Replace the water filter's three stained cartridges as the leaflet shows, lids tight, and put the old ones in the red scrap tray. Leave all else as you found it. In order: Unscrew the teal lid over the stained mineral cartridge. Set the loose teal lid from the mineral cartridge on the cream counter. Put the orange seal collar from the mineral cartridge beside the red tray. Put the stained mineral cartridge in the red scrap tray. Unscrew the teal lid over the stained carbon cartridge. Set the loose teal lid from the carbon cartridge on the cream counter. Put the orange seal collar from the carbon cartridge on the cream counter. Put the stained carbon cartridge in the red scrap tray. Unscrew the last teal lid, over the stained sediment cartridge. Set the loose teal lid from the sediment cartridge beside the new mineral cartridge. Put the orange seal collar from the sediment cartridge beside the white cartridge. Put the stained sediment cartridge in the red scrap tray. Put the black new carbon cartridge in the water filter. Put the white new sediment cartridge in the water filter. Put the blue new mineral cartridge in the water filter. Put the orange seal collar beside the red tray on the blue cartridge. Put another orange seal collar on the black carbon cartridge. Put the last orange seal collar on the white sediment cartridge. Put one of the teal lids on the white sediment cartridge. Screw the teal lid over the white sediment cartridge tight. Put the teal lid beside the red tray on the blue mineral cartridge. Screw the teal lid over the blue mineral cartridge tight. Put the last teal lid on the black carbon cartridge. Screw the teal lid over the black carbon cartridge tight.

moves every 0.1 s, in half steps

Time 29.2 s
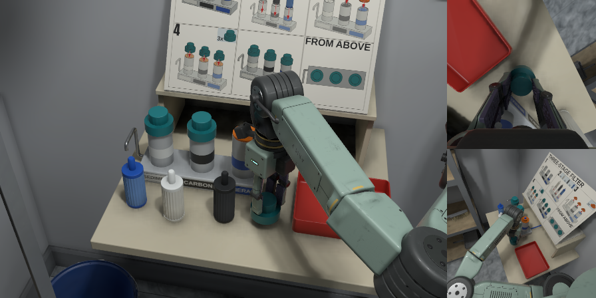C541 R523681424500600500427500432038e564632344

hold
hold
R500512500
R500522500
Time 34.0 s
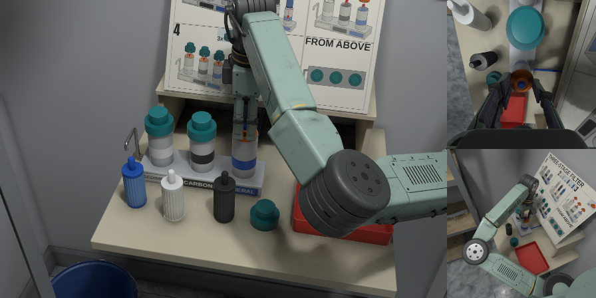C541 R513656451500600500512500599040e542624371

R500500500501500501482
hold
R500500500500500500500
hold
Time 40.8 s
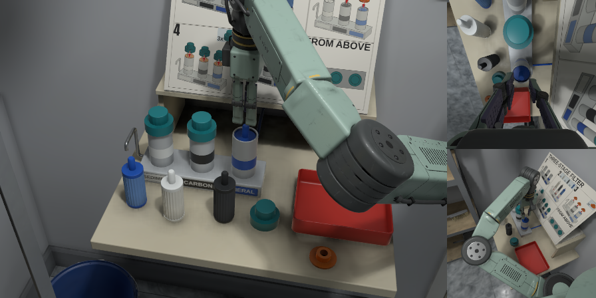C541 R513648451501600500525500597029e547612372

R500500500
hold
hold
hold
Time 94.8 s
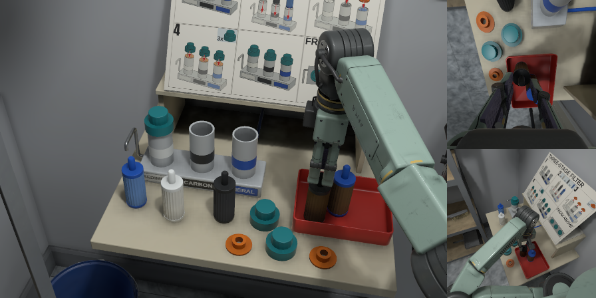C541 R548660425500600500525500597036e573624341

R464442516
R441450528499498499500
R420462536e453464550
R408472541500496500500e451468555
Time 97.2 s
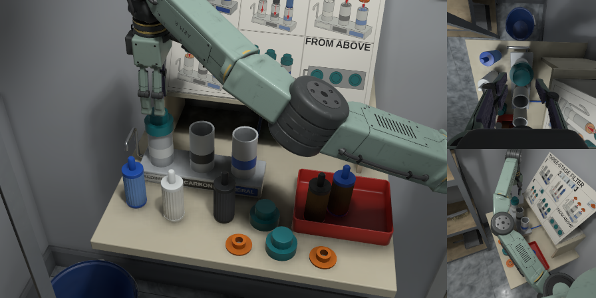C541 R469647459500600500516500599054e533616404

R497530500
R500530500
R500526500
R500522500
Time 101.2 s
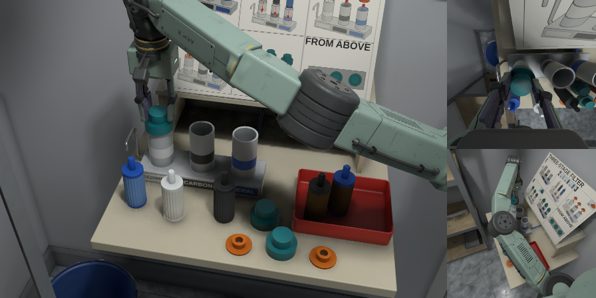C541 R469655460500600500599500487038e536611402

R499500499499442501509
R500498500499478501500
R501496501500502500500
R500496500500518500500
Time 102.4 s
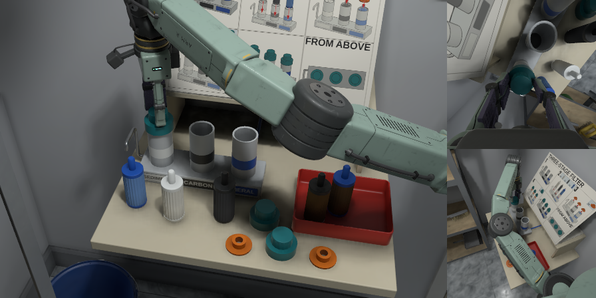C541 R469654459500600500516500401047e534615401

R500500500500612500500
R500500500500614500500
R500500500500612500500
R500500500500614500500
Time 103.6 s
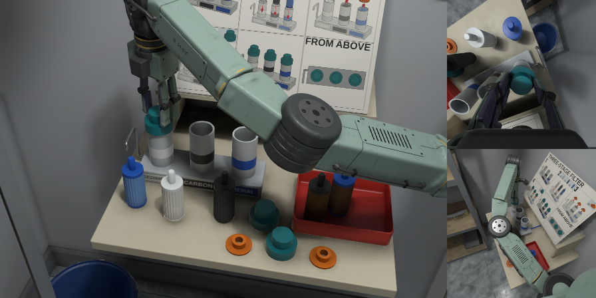C541 R469654459500600500427500569047e531622401

R500502500500614500500
R500502500500612500500
R500502500500608500500
R500502500500594500460
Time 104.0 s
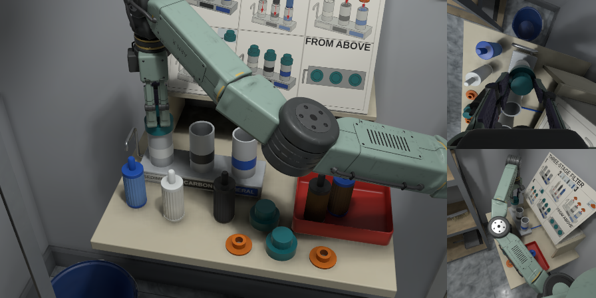C541 R469654459500600500498500600047e531623401

R500502500500560500460
R500500500500522500460
R500500500500502500460
hold
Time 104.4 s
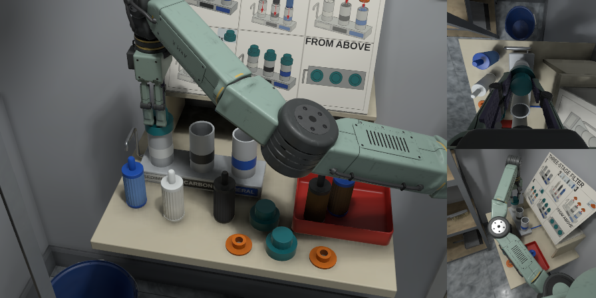C541 R469654460500600500516500599038e530624401

hold
hold
hold
R500500497500460500500
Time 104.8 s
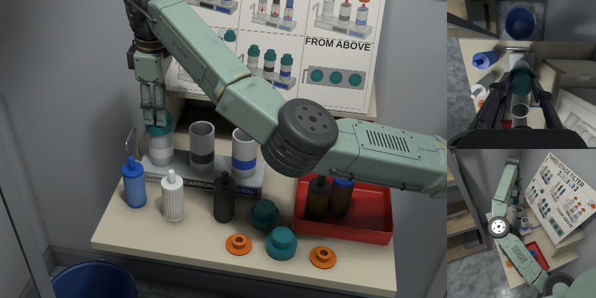C541 R469654460500600500513500599038e530624401

R500500497500418500500
R500500500500396500500
R500500500500388500500
R501500499500386500500
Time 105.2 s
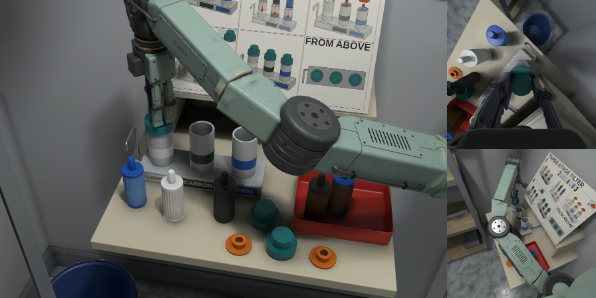C541 R469654460500600500441500581038e531623401

R501500499500386500500
R501500499500384500500
R501500499500388500500
R500500500500384500500
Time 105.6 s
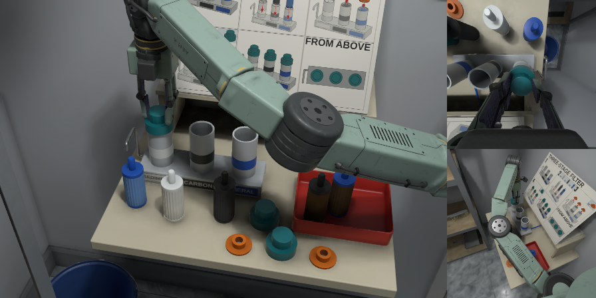C541 R469654460500600500400500509038e532621400

R500500500500386500500
R500500500500386500500
R500500500500384500500
R500500500500386500500
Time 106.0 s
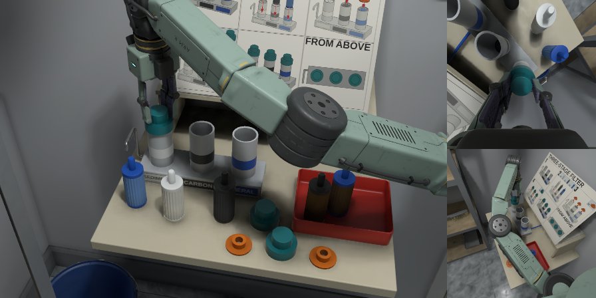C541 R469654459500600500427500432038e533618400

R500500500500386500500
R500500500500386500500
R500500500500386500500e501494501
R500500500500384500500
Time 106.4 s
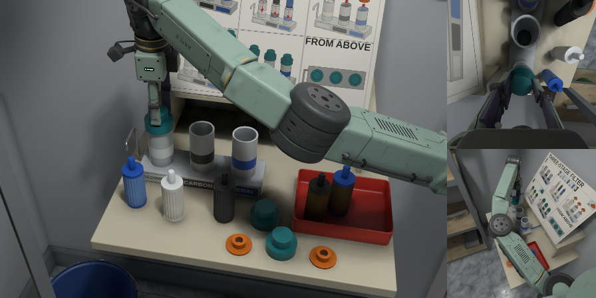C541 R469654459500600500491500400038e533616401

R500500500500386500500
R500500500500384500500
R500500500500384500500
R500500500500388500500
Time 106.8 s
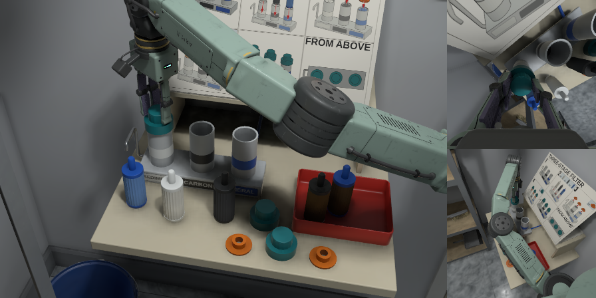C541 R469654459500600500574500433038e535614401

R500500500500386500500
R499500499500388500500
R499500499500402500510
R499500499500440500509
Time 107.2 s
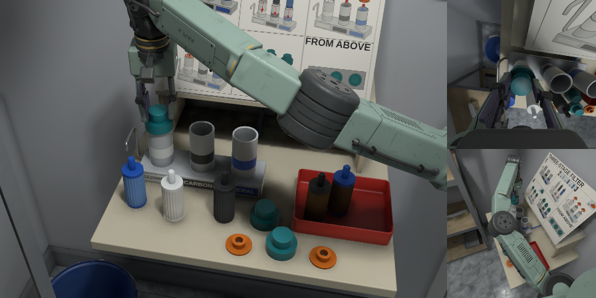C541 R469654460500600500600500495038e536611402

hold
R501498501500502500500
R501494501500518500500
R500496500500550500500
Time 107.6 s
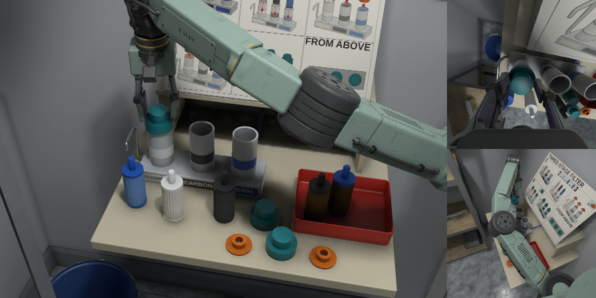C541 R469653459500600500600500497047e536610402

R500498500500582500500
R500500500500604500500
R500500500500610500500
R500500500500614500500
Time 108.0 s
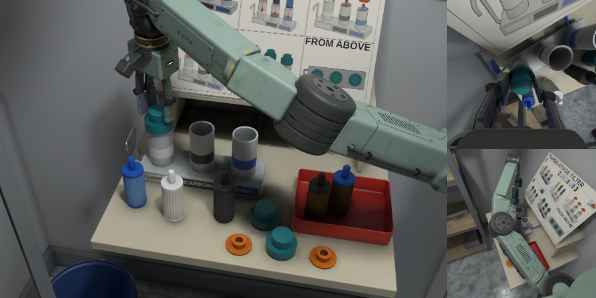C541 R469653459500600500571500430047e535613401

R500500500500614500500
R500500500500614500500
R500502500500612500500
R499502501500614500500
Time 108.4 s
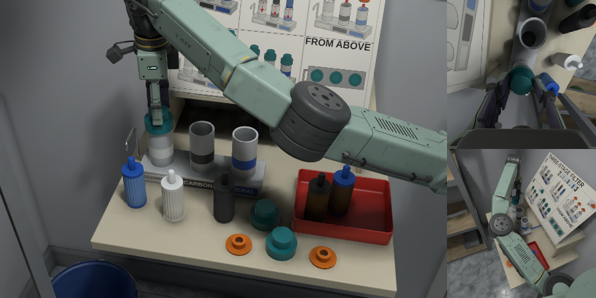C541 R469653459500600500495500400047e534616401

R500500500500614500500
R500500500500614500500
R500500500500612500500
R500500500500612500500
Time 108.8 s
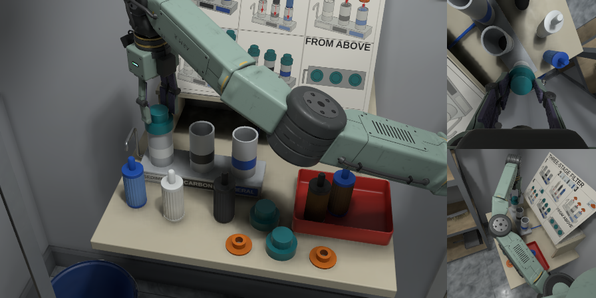C541 R469653459500600500430500428047e532618401

R500500500500614500500
R500500500500614500500
R500500500500614500500
R500500500500614500500
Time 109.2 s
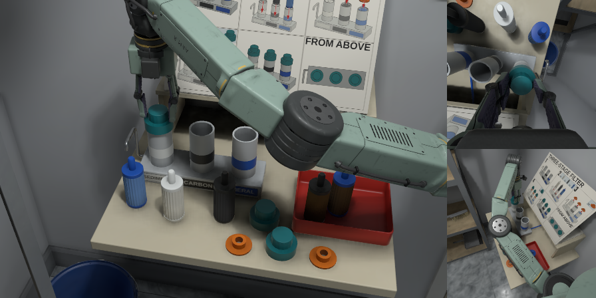C541 R469653459500600500401500514047e532620401

R500500500500614500500
R500500500500612500500
R500500500500612500500
R500502500500612500500
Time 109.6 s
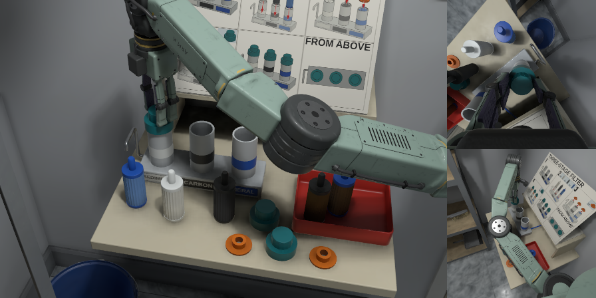C541 R469653459500600500443500582047e531622401

R500502500500612500500
R500504500500606500500
R500504500500598500460
R500502500500560500460
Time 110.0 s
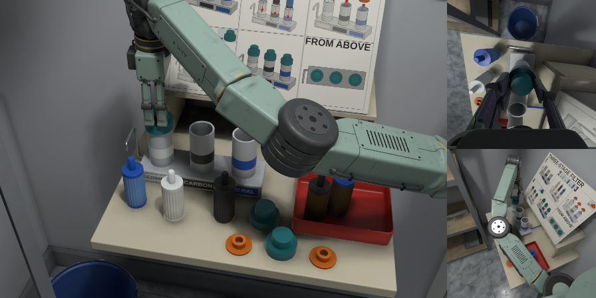C541 R469654459500600500513500599045e530624401

R500500500500520500460
R500500500500502500460
R500500500500498500490
R500500500500498500490
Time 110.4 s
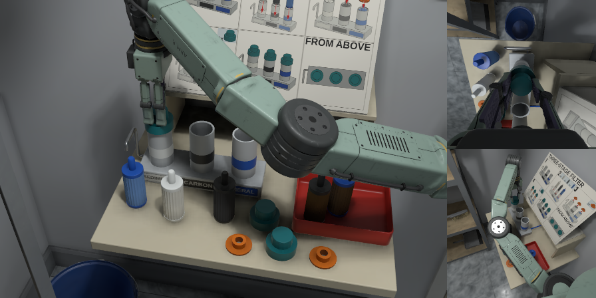C541 R469654460500600500516500599038e530624401

R500500500500500500490
hold
hold
R500500500500458500500
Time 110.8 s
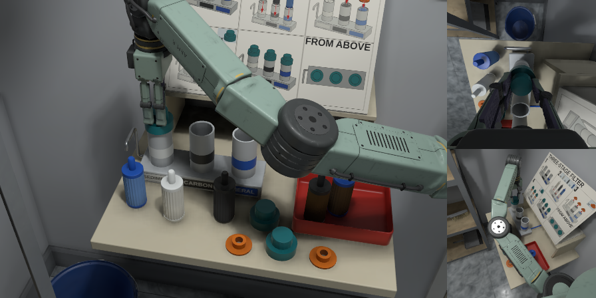C541 R469654460500600500516500599038e530624401

R500500500500418500500
R500500500500396500500
R500498500500388500500
R500498500500384500500
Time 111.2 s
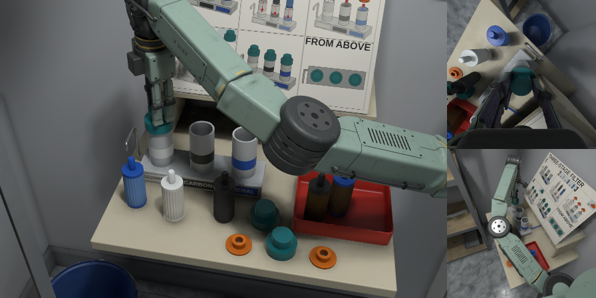C541 R469654460500600500449500586038e531623401

R500500500500386500500
R500500500500386500500
R500500500500386500500
R500500500500386500500
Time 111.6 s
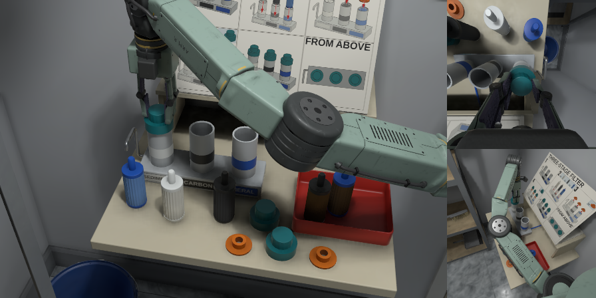C541 R469654460500600500402500519038e532621401

R500500500500386500500
R500500500500386500500
R500500500500388500500
R500500500500384500500
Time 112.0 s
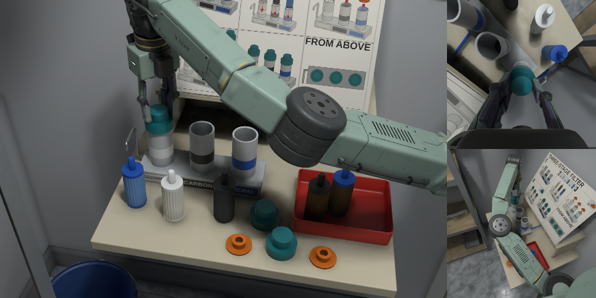C541 R469654459500600500426500432038e532619401

R500500500500384500500
R500500500500386500500
R500500500500386500500
R500500500500384500500
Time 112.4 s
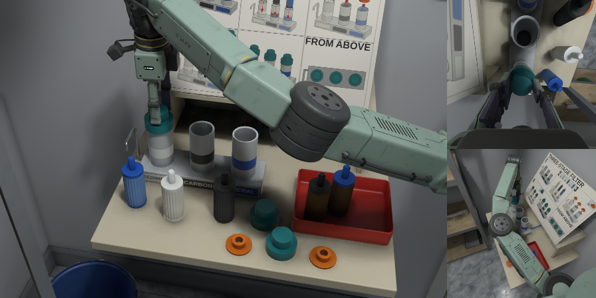C541 R469653460500600500501500400038e533616401

R500500500500384500500
R500500500500384500500
R500500500500386500500
R500500500500386500500
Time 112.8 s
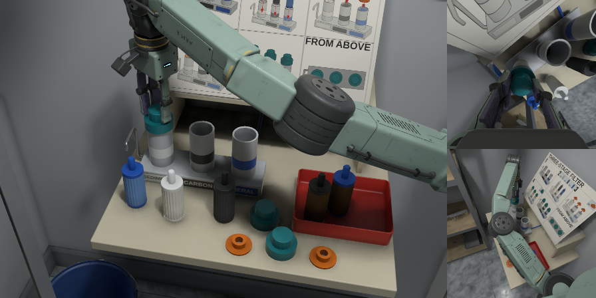C541 R469653460500600500574500433038e535613401

R499500499500384500500
R499500499500390500500
R500500500499404501510
R500500500499440501509
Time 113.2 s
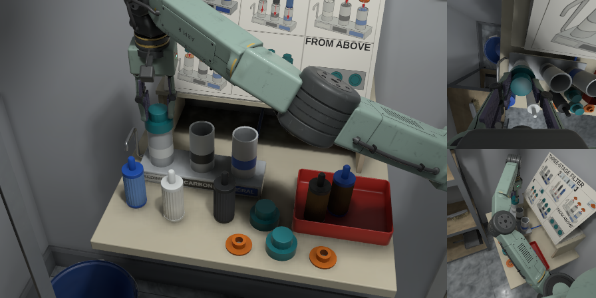C541 R469653460500600500600500501040e536610402

R500500500500476500500
R500496500500502500500
R500494500500518500500
R500496500500550500500
